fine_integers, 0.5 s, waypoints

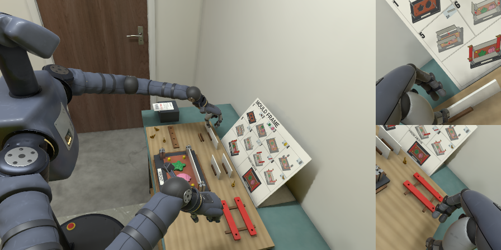R 517 -305 184, 1 0 -100, 98 19 1, 33, tips 15 23 125, 24 71 126, 6 71 126, -10 41 66, -22 39 59. L 739 224 100, 7 0 -100, -100 0 -7, 20, tips 15 -29 124, 24 -64 126, 6 -64 126, -10 -40 66, -21 -39 59. Base. Camera 328 -667 847, 23 75 -62, 97 -24 7
51680,-30502,18444,19973,24223,97,3323,1469,2269,12452,2367,7064,12552,605,7121,12553,-991,4074,6568,-2159,3944,5920,73946,22371,10022,-21819,21902,-828,2025,1486,-2907,12401,2365,-6416,12562,617,-6449,12557,-974,-4035,6603,-2137,-3933,5946,0,0,0

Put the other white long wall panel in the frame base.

51647,-30516,18448,19973,24226,103,3345,1481,2255,12454,2294,7150,12552,602,7126,12549,-993,4082,6525,-2139,3944,5921,73952,22354,8257,-21802,21863,-847,1576,1536,-3257,12401,2365,-6116,12512,617,-6199,12507,-978,-4033,6613,-2038,-3899,5956,0,1,-1
